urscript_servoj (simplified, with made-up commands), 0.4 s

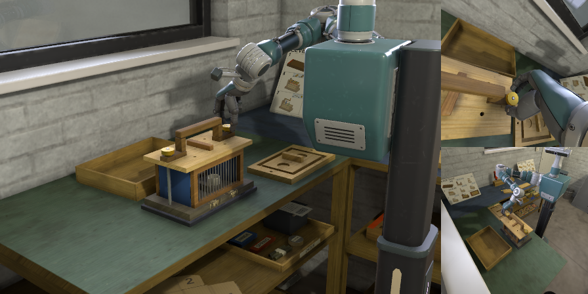R joints 105 53 -110 134 55 -90 110, 454 -157 1039, 0 0 -100, 90 -45 0, 38, tips 16 20 125, 23 73 126, 6 73 126, -10 40 63, -21 39 58. Torso joints 749. Base. Camera -316 1100 1486, 50 -80 -33, -85 -53 -1
servoj([1.8327, 0.9248, -1.9166, 2.3425, 0.9676, -1.5720, 1.9158])
rq_move(155)
set_thumb([0.016, 0.020, 0.125])
set_index([0.023, 0.073, 0.126])
set_middle([0.006, 0.073, 0.126])
set_ring([-0.010, 0.040, 0.063])
set_little([-0.021, 0.039, 0.058])
set_torso([0.749])
set_base([0.000, 0.000, 0.0000])

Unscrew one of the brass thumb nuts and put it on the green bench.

servoj([1.8725, 0.7080, -1.9525, 2.1906, 1.2602, -1.8184, 2.4833])
rq_move(156)
set_thumb([0.015, 0.021, 0.124])
set_index([0.023, 0.072, 0.126])
set_ring([-0.010, 0.040, 0.066])
set_little([-0.021, 0.039, 0.059])
set_torso([0.748])
set_base([0.000, 0.000, -0.0002])
